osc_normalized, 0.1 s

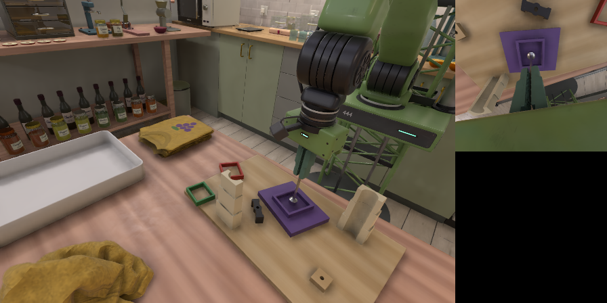R 726 32 110, 0 0 -100, -17 -99 0, 4. Base. Camera 1131 191 437, -61 -57 -56, -71 71 5

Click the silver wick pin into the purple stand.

[0.000, 0.000, -0.025, 0.000, 0.000, 0.000, 1.00, 0.000, 0.000, 0.000]
